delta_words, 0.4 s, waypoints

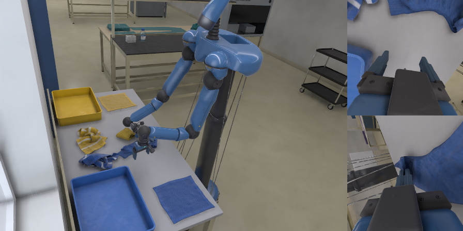R -35 1189 1490, 83 52 -21, -54 84 -3, 3. L -90 1119 1250, -6 98 20, 81 -7 58, 86. Base. Camera 2045, 6 54 84, 99 -11 0

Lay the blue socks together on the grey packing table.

R left 4 down 1 tipaway 0 close 1 L right 0 B500500500
